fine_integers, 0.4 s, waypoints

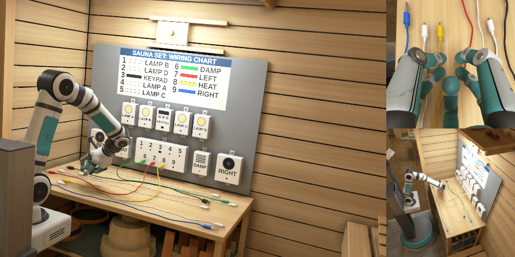R 504 87 68, 5 65 -76, 58 -64 -51, 25, tips 0 -24 147, 24 -8 147, 9 13 147, 13 -17 93, -16 -5 147. Base. Camera -893 -927 609, 92 35 -17, 37 -92 11
50422,8651,6836,-23461,-7227,-3336,2485,0,-2409,14668,2393,-805,14697,935,1335,14693,1256,-1669,9348,-1575,-507,14680,0,0,0

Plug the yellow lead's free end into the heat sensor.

48855,10390,6036,-22961,-7958,-2761,2520,0,-2504,14747,2411,-782,14729,894,1285,14678,1257,-1664,9384,-1569,-496,14682,7,23,7
